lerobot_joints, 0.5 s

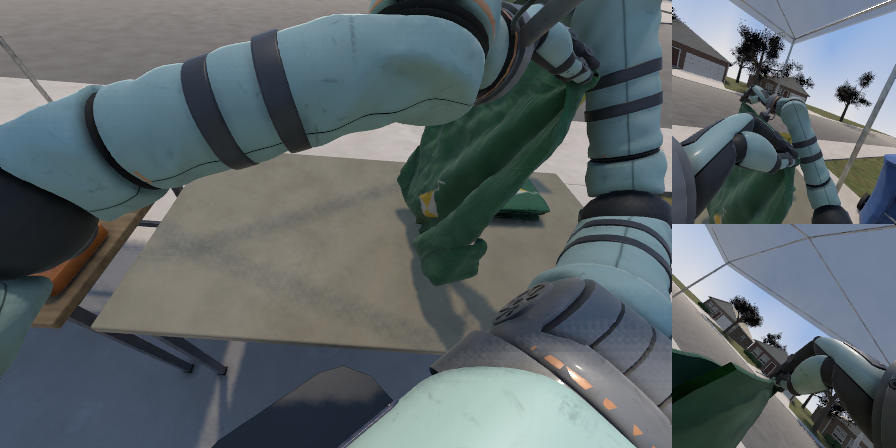R joints 12 78 43 96 87 -59 21, 483 -573 511, 78 -8 -62, 62 -6 78, 0, tips 12 40 103, 19 41 105, 4 38 105. L joints 113 -2 -53 85 59 -39 126, 218 -386 511, -53 -78 -32, -77 61 -21, 0, tips 11 -36 104, 18 -39 105, 3 -42 107. Torso joints 261. Base. Head -32 45. Camera 116 -47 584, 53 -37 -77, -52 -85 5
{"right_j1.pos": 11.9, "right_j2.pos": 78.0, "right_j3.pos": 43.1, "right_j4.pos": 96.4, "right_j5.pos": 86.8, "right_j6.pos": -58.7, "right_j7.pos": 20.7, "right_grip.pos": 0, "right_thumb_x.pos": 12.1, "right_thumb_y.pos": 40.4, "right_thumb_z.pos": 103.1, "right_index_x.pos": 18.9, "right_index_y.pos": 41.3, "right_index_z.pos": 105.2, "right_middle_x.pos": 3.5, "right_middle_y.pos": 37.8, "right_middle_z.pos": 105.4, "left_j1.pos": 112.6, "left_j2.pos": -2.2, "left_j3.pos": -53.0, "left_j4.pos": 85.0, "left_j5.pos": 59.2, "left_j6.pos": -39.1, "left_j7.pos": 125.7, "left_grip.pos": 0, "left_thumb_x.pos": 10.8, "left_thumb_y.pos": -35.6, "left_thumb_z.pos": 104.4, "left_index_x.pos": 18.2, "left_index_y.pos": -39.3, "left_index_z.pos": 104.6, "left_middle_x.pos": 3.1, "left_middle_y.pos": -42.0, "left_middle_z.pos": 106.6, "t1.pos": 261.3, "forward.pos": 0.0, "left.pos": 0.0, "turn_left.pos": 0.0, "pan.pos": -31.5, "tilt.pos": 44.7}

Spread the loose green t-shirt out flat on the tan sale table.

{"right_j1.pos": 11.9, "right_j2.pos": 78.0, "right_j3.pos": 43.0, "right_j4.pos": 96.7, "right_j5.pos": 86.6, "right_j6.pos": -58.7, "right_j7.pos": 21.1, "right_grip.pos": 0, "right_thumb_x.pos": 18.7, "right_thumb_y.pos": 72.3, "right_thumb_z.pos": 80.8, "right_index_x.pos": 13.4, "right_index_y.pos": 14.1, "right_index_z.pos": 88.4, "right_middle_x.pos": 4.8, "right_middle_y.pos": 25.5, "right_middle_z.pos": 97.0, "left_j1.pos": 112.6, "left_j2.pos": -2.1, "left_j3.pos": -53.0, "left_j4.pos": 85.1, "left_j5.pos": 59.2, "left_j6.pos": -39.0, "left_j7.pos": 125.6, "left_grip.pos": 0, "left_thumb_x.pos": 17.8, "left_thumb_y.pos": -72.4, "left_thumb_z.pos": 81.3, "left_index_x.pos": 14.1, "left_index_y.pos": -16.0, "left_index_z.pos": 89.5, "left_middle_x.pos": 4.7, "left_middle_y.pos": -25.8, "left_middle_z.pos": 96.4, "t1.pos": 261.3, "forward.pos": 0.1, "left.pos": 0.0, "turn_left.pos": 0.0, "pan.pos": -31.4, "tilt.pos": 44.7}
